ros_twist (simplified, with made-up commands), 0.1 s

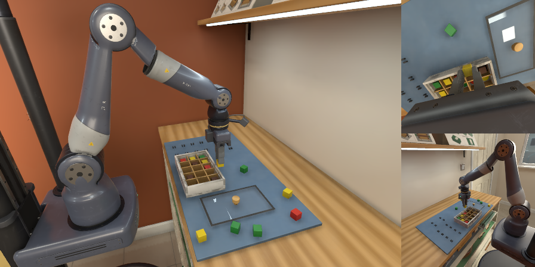R 480 36 97, 1 -1 -100, -7 -100 1, 21. Base. Camera 250 -600 509, 23 88 -42, 96 -27 -5

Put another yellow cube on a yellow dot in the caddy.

twist: {linear: {x: -0.088, y: 0.014, z: -0.016}, angular: {x: 0.00, y: -0.03, z: 0.15}}
gripper: {position: 0.020}
cmd_vel: {linear: {x: 0.000, y: 0.000}, angular: {z: 0.00}}
